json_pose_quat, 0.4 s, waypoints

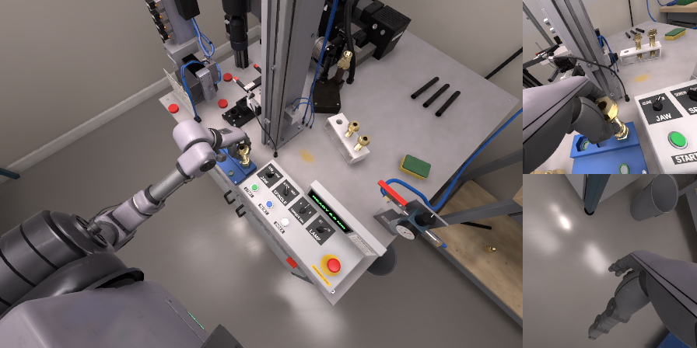R 8 -414 589, -67 -19 -71, 73 -5 -68, 96, tips 15 -12 123, 26 106 124, 5 106 125, -16 106 122, -40 102 103. L 426 302 973, 4 -26 -96, -100 -3 -4, 15, tips 15 -31 124, 22 -61 125, 5 -61 125, -12 -43 56, -28 -40 51. Base. Head 40 68. Camera 204 36 1635, 29 24 -93, 64 -77 0
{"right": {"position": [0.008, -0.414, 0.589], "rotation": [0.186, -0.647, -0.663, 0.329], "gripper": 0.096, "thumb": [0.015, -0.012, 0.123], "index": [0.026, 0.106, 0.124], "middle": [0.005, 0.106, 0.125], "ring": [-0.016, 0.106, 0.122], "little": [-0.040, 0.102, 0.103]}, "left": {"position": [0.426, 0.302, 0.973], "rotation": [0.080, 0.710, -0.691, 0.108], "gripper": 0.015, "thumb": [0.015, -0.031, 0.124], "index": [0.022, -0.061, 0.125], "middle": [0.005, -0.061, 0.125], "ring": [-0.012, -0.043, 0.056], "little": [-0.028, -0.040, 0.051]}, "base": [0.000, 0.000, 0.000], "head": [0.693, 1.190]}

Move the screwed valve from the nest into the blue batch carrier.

{"right": {"position": [0.007, -0.414, 0.589], "rotation": [0.186, -0.644, -0.666, 0.326], "index": [0.026, 0.105, 0.124]}, "left": {"position": [0.432, 0.301, 0.967], "rotation": [0.083, 0.711, -0.691, 0.105], "gripper": 0.001, "thumb": [0.020, -0.067, 0.107], "index": [0.020, -0.040, 0.116], "middle": [0.005, -0.042, 0.116], "ring": [-0.012, -0.042, 0.057]}, "head": [0.690, 1.189]}
